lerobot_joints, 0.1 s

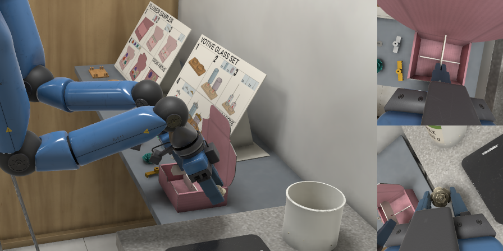R joints 0 3 107 0 -80 14, 559 -216 135, 50 1 -87, -21 -97 -13, 47. L joints -34 10 92 -18 -81 41, 528 -3 94, 45 6 -89, 14 -99 0, 2. Torso joints 800. Base. Camera 220 -1407 848, 20 89 -41, 98 -20 5
{"right_j1.pos": 0.2, "right_j2.pos": 3.1, "right_j3.pos": 107.0, "right_j4.pos": 0.4, "right_j5.pos": -80.1, "right_j6.pos": 13.7, "right_grip.pos": 50, "left_j1.pos": -33.8, "left_j2.pos": 10.0, "left_j3.pos": 91.9, "left_j4.pos": -17.9, "left_j5.pos": -81.3, "left_j6.pos": 41.4, "left_grip.pos": 2, "t1.pos": 800.3, "forward.pos": 0.0, "left.pos": 0.0, "turn_left.pos": 0.0}

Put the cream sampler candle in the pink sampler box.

{"right_j1.pos": 0.2, "right_j2.pos": 3.1, "right_j3.pos": 106.9, "right_j4.pos": 0.4, "right_j5.pos": -80.0, "right_j6.pos": 13.7, "right_grip.pos": 48, "left_j1.pos": -33.9, "left_j2.pos": 10.0, "left_j3.pos": 91.1, "left_j4.pos": -18.0, "left_j5.pos": -80.7, "left_j6.pos": 41.7, "left_grip.pos": 0, "t1.pos": 800.2, "forward.pos": -0.1, "left.pos": -0.1, "turn_left.pos": 0.0}
